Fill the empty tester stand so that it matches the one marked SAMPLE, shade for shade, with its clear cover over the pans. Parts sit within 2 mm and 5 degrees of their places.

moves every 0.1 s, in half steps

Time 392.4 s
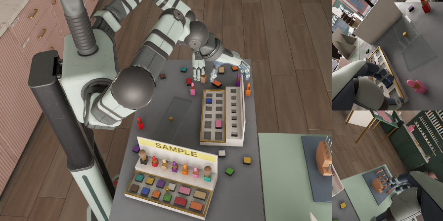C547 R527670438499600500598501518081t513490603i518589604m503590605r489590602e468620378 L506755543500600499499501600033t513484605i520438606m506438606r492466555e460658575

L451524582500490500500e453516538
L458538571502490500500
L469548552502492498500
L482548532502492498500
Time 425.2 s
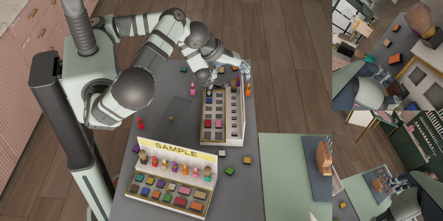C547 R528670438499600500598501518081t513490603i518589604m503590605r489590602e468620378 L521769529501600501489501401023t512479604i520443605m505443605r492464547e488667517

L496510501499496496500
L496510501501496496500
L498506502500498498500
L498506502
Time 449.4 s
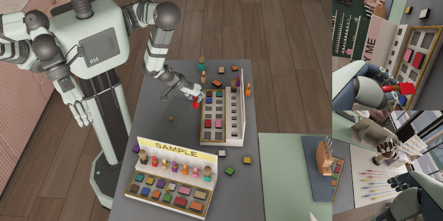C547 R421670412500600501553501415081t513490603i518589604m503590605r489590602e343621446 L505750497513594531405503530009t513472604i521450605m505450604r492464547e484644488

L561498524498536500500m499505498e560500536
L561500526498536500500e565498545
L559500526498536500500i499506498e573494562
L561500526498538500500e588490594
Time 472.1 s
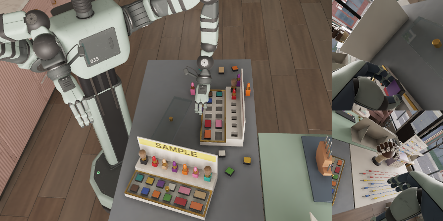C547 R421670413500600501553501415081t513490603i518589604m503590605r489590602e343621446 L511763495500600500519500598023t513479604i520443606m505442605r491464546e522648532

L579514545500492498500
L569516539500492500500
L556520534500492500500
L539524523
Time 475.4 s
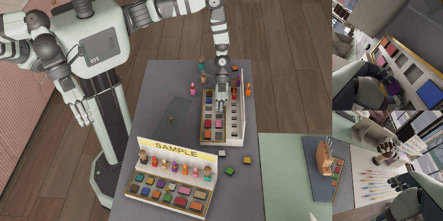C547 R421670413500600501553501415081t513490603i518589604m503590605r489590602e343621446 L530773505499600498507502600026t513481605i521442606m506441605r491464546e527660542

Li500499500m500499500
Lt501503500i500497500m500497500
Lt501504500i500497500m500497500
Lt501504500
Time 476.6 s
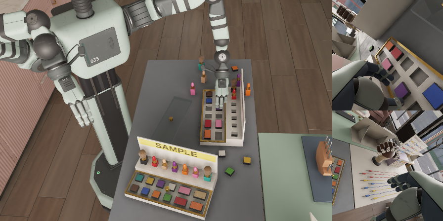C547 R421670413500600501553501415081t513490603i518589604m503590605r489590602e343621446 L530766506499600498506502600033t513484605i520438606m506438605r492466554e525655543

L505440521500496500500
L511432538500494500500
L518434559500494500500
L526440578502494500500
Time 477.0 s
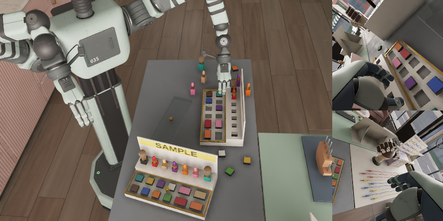C547 R421670413500600501553501415081t513490603i518589604m503590605r489590602e343621446 L533752516499600498502502600033t512484605i520438606m506438605r491466555e521642547

L532452591502494500500
L534466595500494500500
L535480599500492500500
L535492599502492500500
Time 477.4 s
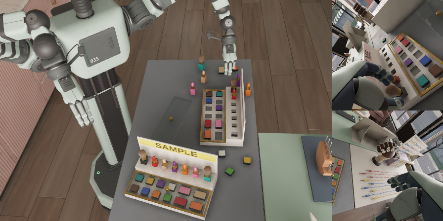C547 R421670413500600501553501415081t513490603i518589604m503590605r489590602e343621446 L542746537499600499497501600033t512484605i520438606m506438605r491466555e518638557

L535502599502494500500
L536510597500494498500
L533522599500492498500e512552550
L532532597502492500500
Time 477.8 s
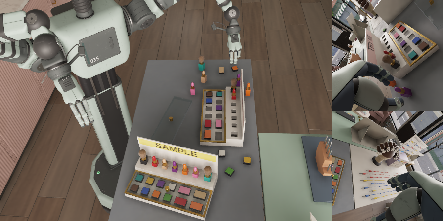C547 R421670413500600501553501415081t513490603i518589604m503590605r489590602e343621446 L550750559500600499491501600033t512484605i520438606m506438605r491466555e520646568

L531546587502494500500
L526558576500494498500e503584551
L519562557500494498500
L511562538502494500500
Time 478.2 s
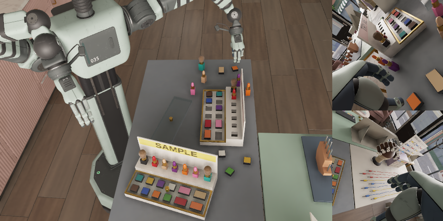C547 R422670413500600501553501415081t513490603i518589604m503590605r489590602e343621446 L556763574499600499487501599033t512484605i520438606m506438605r491466555e521664579

L506554519500494500500
L501540508500496498500
L497520504
hold
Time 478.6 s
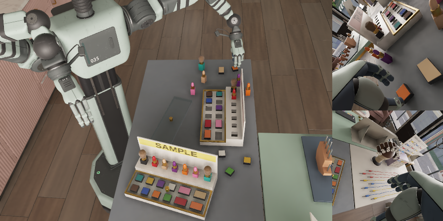C547 R421670413500600501553501415081t513490603i518589604m503590605r489590602e343621446 L557770576500600499485501599033t512484605i520438606m506438605r491466555e519672584

L498498500
hold
L498500500t500501500i500498500m500499500
L498510502m500498500
L498522502
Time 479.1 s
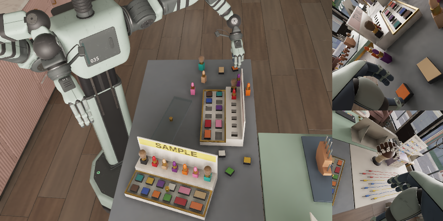C547 R421670413500600501553501415081t513490603i518589604m503590605r489590602e343621446 L557771576500600500485500599035t512484605i520437606m506437605r491466555e519673584

L498526502t500501500
L498526502
L498522500
L498512500
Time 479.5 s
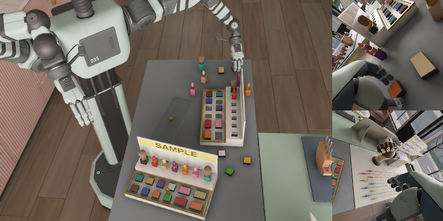C547 R422670413500600501553501415081t513490603i518589604m503590605r489590602e343621446 L557777576500600499485500599036t512485605i520436606m506436605r491466555e518678586

L498504500
hold
hold
Lt500498500i500503500m500502500
Lt500495500i500506500m500505500
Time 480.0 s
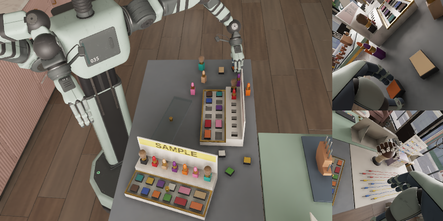C547 R421670413500600501553501415081t513490603i518589604m503590605r489590602e343621446 L557778576500600500485500599036t512485605i520437606m506436605r491466555e518679586

Lt500495500i500506500
Lt500495500i500506500m500505500
Lt500496500m500505500
Lt500497499i500503499m500502499
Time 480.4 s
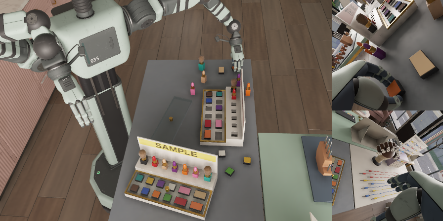C547 R421670413500600501553501415081t513490603i518589604m503590605r489590602e343621446 L557778576500600500485500599026t512481605i520443606m506442605r491466555e517679586

Lt501493498i500505498m499502498r500500498
Lt501488497i499506498m499503498
L496496499r500500497
L496486497i499506499m500504500
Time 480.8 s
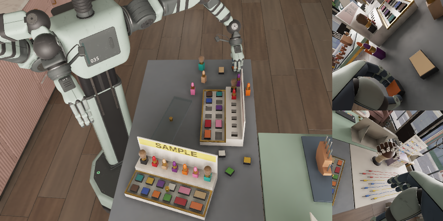C547 R422670413500600501553501415081t513490603i518589604m503590605r489590602e343621446 L557778575500600500485500599024t512479604i520443605m505442604r491466553e518679586

L495474493r500500498
L488462482m500504499r500500498
L478456467i499507498r500500498
L469456447500504500500
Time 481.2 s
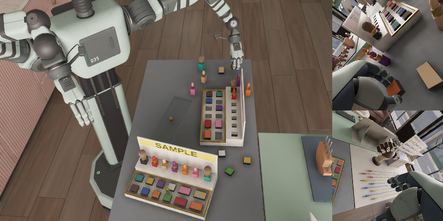C547 R422670413500600501553501415081t513490603i518589604m503590605r489590602e343621446 L554771572500600500485500599023t512479604i520443606m505442605r491466551e520669582

L461462430500510500500r500499498
L454468421500514500500
L452474417500516500500e506450454
L451482415500516500500r500499498e502454456
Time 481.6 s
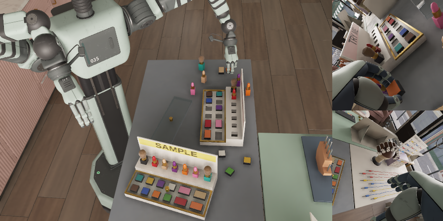C547 R421670413500600501553501415081t513490603i518589604m503590605r489590602e343621446 L545764555500600500494500600023t512479604i519443605m505443605r491465549e522656570

L451486413500516500500
L449490413500516502500
L449494411500516502500
L449498411500514500500
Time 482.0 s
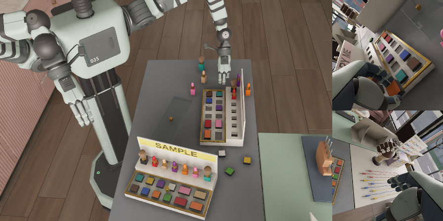C547 R421670413500600501553501415081t513490603i518589604m503590605r489590602e343621446 L534762535500600500507500600023t512479604i519444605m505443605r491465547e523650560

L449502413498510500500
L451506413
L454512417500502500500
L459516428e507518475
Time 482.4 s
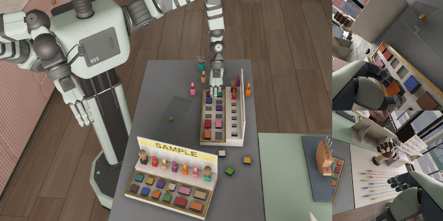C547 R421670413500600501553501415081t513490603i518589604m503590605r489590602e343621446 L524764516500600500511500599023t512479604i519444605m505443605r491465547e524650552

L465520443
L477524463
L487524478
L493514491
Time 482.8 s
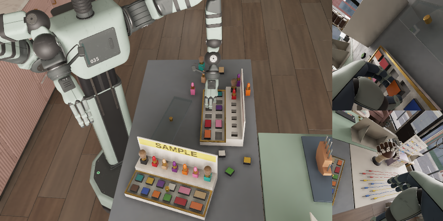C547 R421670413500600501553501415081t513490603i518589604m503590605r489590602e343621446 L519769506500600500512500599023t512479604i519444605m505443605r491465547e526655548

hold
hold
hold
L498504502498496502500
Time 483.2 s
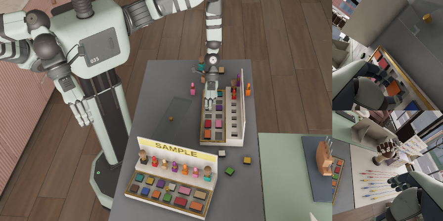C547 R421670413500600501553501415081t513490603i518589604m503590605r489590602e343621446 L518770506500600500511500599023t512479604i519444605m505443605r491465547e526656548

L498510502497494504500
L498510502497496504500
L498506502
L498504500
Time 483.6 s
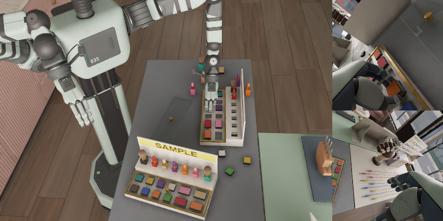C547 R422670413500600501553501415081t513490603i518589604m503590605r489590602e343621446 L518772506498600498508502600023t512479604i519444605m505443605r491465547e527659550

L498504500
L498504502
L498504502
hold
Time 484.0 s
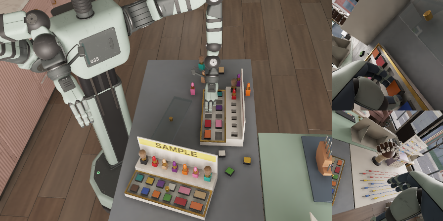C547 R421670413500600501553501415081t513490603i518589604m503590605r489590602e343621446 L518773506498600498508502600023t512479604i519444605m505443605r491465547e527660549

hold
Lt501492498i500505499m500503499r500499500
Lt500497500i500502500m500501500r500499500
Lt500501500i500499500m500499500r500501500
Lr500501500
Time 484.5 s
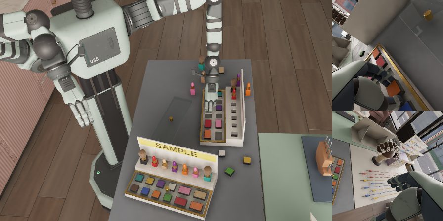C547 R421670413500600501553501415081t513490603i518589604m503590605r489590602e343621446 L518773506498600499509502600026t512480604i520442606m505442605r491464547e527660549

Lt500501500i500499500m500499500
Lt500501500i500499500m500499500
Lt500503500i500497500m500497500
Lt500504500
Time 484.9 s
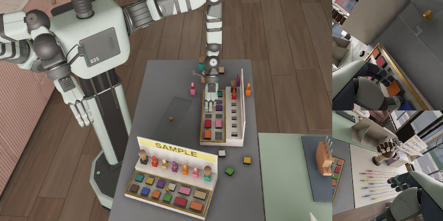C547 R421670413500600501553501415081t513490603i518589604m503590605r489590602e343621446 L518773506498600499509502600029t512482604i520440606m505440605r491465547e527660549

hold
Lt500503500
hold
L498494502t500502500
L498488502
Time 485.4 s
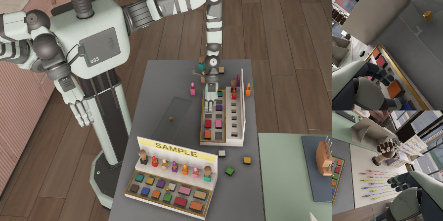C547 R421670413500600501553501415081t513490603i518589604m503590605r489590602e343621446 L518773506498600499509502600033t512485604i520439606m505438605r491465547e527660550

L498482502t501500500
L497476504t500499500i500499500r500500502
L501468510r500501504
L503464521t500499500r500501505
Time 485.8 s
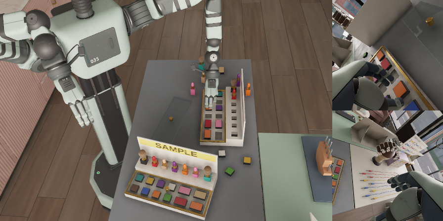C547 R421670413500600501553501415081t513490603i518589604m503590605r489590602e343621446 L519767508498600498509502600033t512484604i520438606m505438605r491466550e525655550

L509466538r500501505
L514470558r500500504
L520474575500500498500r500500503
L525480588r500500502
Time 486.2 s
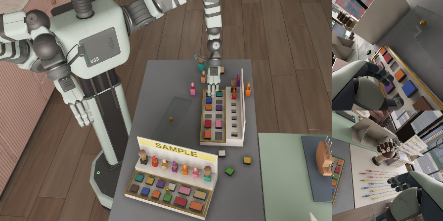C547 R421670413500600501553501415081t513490603i518589604m503590605r489590602e343621446 L523761522498600498509502600033t512484604i520438606m505438605r491466554e523648555

L526486592
L526492592502502500500
L526496594
L526500594500500498500
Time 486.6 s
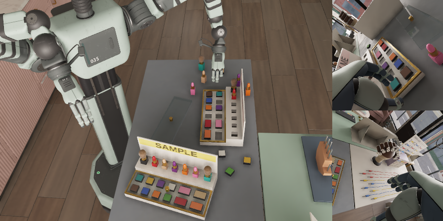C547 R421670413500600501553501415081t513490603i518589604m503590605r489590602e343621446 L529760542498600499509501600033t512484604i520438606m505438605r491466555e522648561

L526504594500500498500
L526508594
L524514590
L523518586500500498500
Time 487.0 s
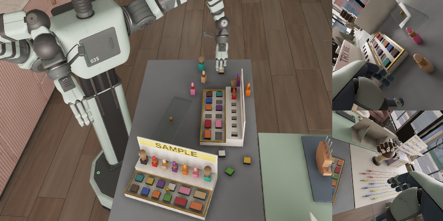C547 R421670413500600501553501415081t513490603i518589604m503590605r489590602e343621446 L536763563499600499510501600033t512484604i520438606m505438605r491466555e522655570

L519522573
L515528556502500498500
L509530538
L503526521
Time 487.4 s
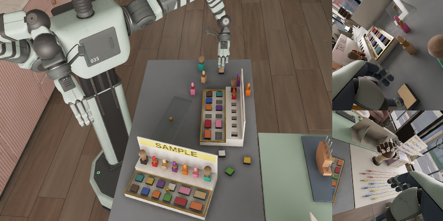C547 R421670413500600501553501415081t513490603i518589604m503590605r489590602e343621446 L539769574500600500510500600033t512484604i520438606m505438605r491466555e521664579

L501516508
hold
hold
hold
hold
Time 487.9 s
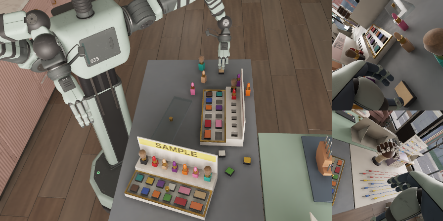C547 R421670413500600501553501415081t513490603i518589604m503590605r489590602e343621446 L539770574500600500510500600033t512484604i520438606m505438605r491466555e521666580

L498504502t500502500i500498500m500498500
L498510502t500505500i500494500m500494500
L498516502498502500500t500508500i500491500m500491500
L498518500t500508500i500492500m500492500
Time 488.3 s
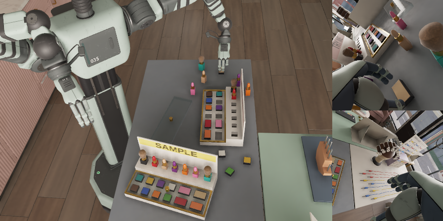C547 R421670413500600501553501415081t513490603i518589604m503590605r489590602e343621446 L539773574500600499511501599045t512489604i520431606m505432605r491466555e520668581

L498518500500500498500
L498516500
L498514502m500499500
L498510500
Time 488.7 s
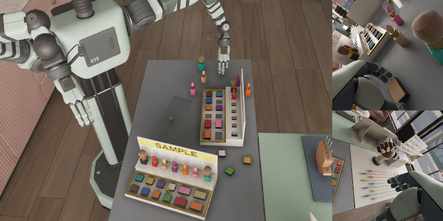C547 R421670413500600501553501415081t513490603i518589604m503590605r489590602e343621446 L540777574500600500510500599052t512493604i520428606m505428605r491466555e520671583

L496508499
L496504501
L498500502
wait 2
Lt501495500i500502499m500503500
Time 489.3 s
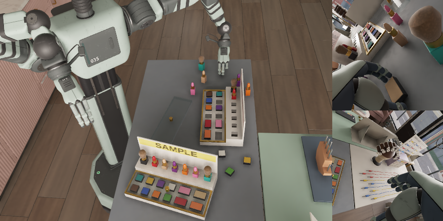C547 R421670413500600501553501415081t513490603i518589604m503590605r489590602e343621446 L539778574500600500510500599052t512493604i520428606m505428605r491466555e519672583

Lt501494500i500504499m500505500
Li500504500
Lt500495500i500505500m500505500
Lt500499500i500501500m500501500
Lt500495500i500502500m500502500
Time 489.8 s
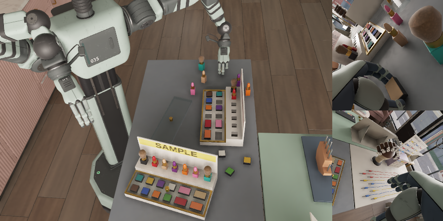C547 R421670413500600501553501415081t513490603i518589604m503590605r489590602e343621446 L540778574500600500510500599042t513488604i520433605m505433605r491466555e519672583

Lt500490499i500503500m500504499r500500497
Lt500488499i500505500m500505499
L498492500
L496480497t501489499i499507500m500507499r500500498
L496466487t501489498i499507499r500500498
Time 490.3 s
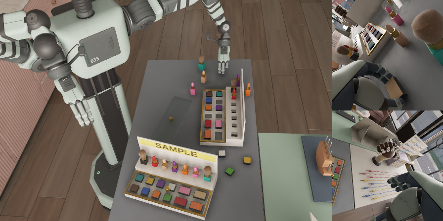C547 R422670413500600501553501415081t513490603i518589604m503590605r489590602e343621446 L539776574500600500510500599040t513486605i520433605m505433605r492466552e520671582

L493456475r500500498
L492452457e506444473
L490454438r500500498e505440464
L488456422
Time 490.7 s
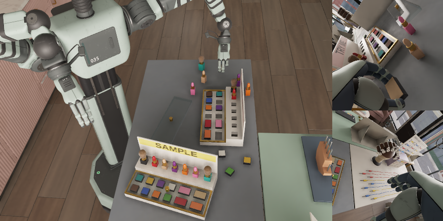C547 R421670413500600501553501415081t513490603i518589604m503590605r489590602e343621446 L538767564501600500510500599039t513487604i520434605m505434605r492466550e521659575

L485464413
L486470405r500499498
L486476405
L485480403
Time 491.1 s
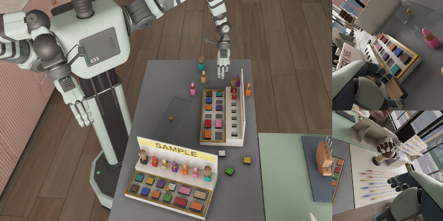C547 R421670413500600501553501415081t513490603i518589604m503590605r489590602e343621446 L536760544501600500510500599039t513487604i520434605m505434605r491465548e522649564

L485482401
L485486401i500505500r500499499
L485490401e500488466
L487494401e502496468
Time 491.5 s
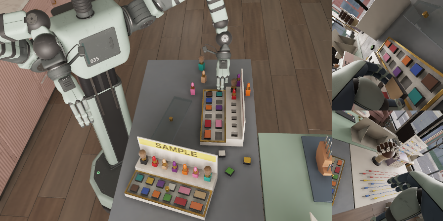C547 R421670413500600501553501415081t513490603i518589604m503590605r489590602e343621446 L532757522500600500511500599039t513486604i520434605m505434605r491464547e521644556

L487496403
L485500403500502500500
L485502401
L485506399
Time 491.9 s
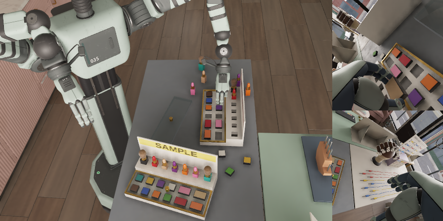C547 R421670413500600501553501415081t513490603i518589604m503590605r489590602e343621446 L530758500500600500512500599039t513486604i520434606m505434605r491464547e522645545

L487508401
L487514403
L486518407
L486524420
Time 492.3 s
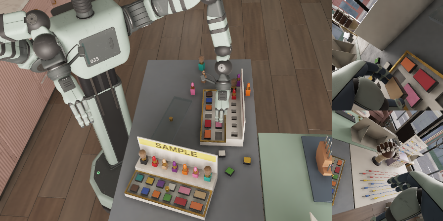C547 R421670413500600501553501415081t513490603i518589604m503590605r489590602e343621446 L527761479500600500511500599039t513486604i520434606m505434605r491464547e522650531

L489528434
L492532453
L495532473
L498524488
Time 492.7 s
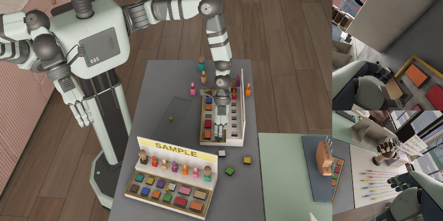C547 R421670413500600501553501415081t513490603i518589604m503590605r489590602e343621446 L525768467501600500511500599039t513486604i520434606m505434605r491464547e521658521

hold
hold
hold
hold
hold
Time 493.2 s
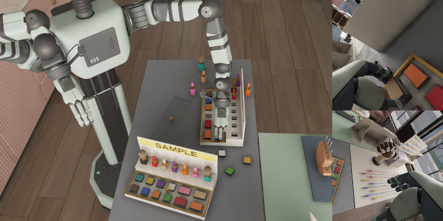C547 R421670413500600501553501415081t513490603i518589604m503590605r489590602e343621446 L525770467501600500511500599039t513486604i520434606m505434605r491464547e521660520

hold
L500498502
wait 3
L500504502498500502500
L500508502497500504500t502488498i499506499
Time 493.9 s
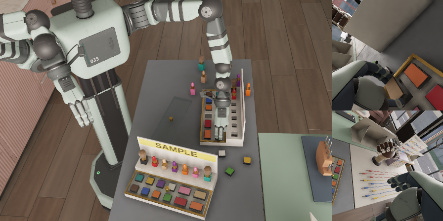C547 R421670413500600501553501415081t513490603i518589604m503590605r489590602e343621446 L526770467500600499511501599039t513486604i520434606m505434605r491464547e521660521

L499508504499500504500
L498508502
L498506500
L498504500
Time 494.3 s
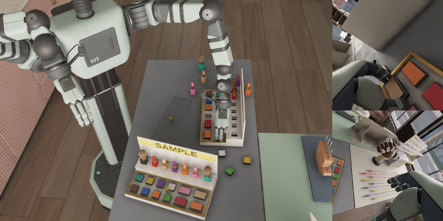C547 R421670413500600501553501415081t513490603i518589604m503590605r489590602e343621446 L526772467498600499511501599039t514486604i520434605m505434605r491464547e522662521

L498504502
hold
L498500502
hold
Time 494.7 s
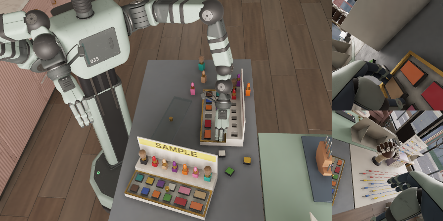C547 R421670413500600501553501415081t513490603i518589604m503590605r489590602e343621446 L526773467498600499511501599039t514486604i520434605m505434605r491464547e522663520

hold
Lt500494500i500503500m500503500
Lt499500500i500501500m500500501
Lt500501500i500499500m500499500
hold
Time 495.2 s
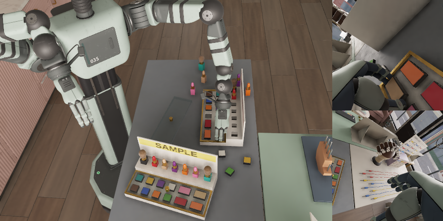C547 R421670413500600501553501415081t513490603i518589604m503590605r489590602e343621446 L526773467498600499511501599042t514489605i520433605m505434606r491464547e522663520

Lt501500500i500498500m500498500
Lt500501500i500498500m500498500
Lt500503500i500495500m500495500
L498500500i500495500m500494500
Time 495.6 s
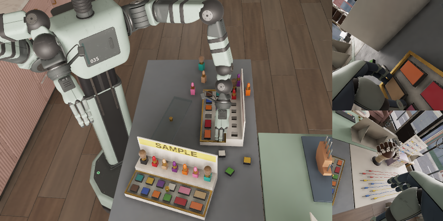C547 R421670413500600501553501415081t513490603i518589604m503590605r489590602e343621446 L526773467498600499511501599044t514490605i520432605m505433605r491464547e522663520

Li500494500m500494500
Lm500494500
Li500494500m500493500
Li500494500
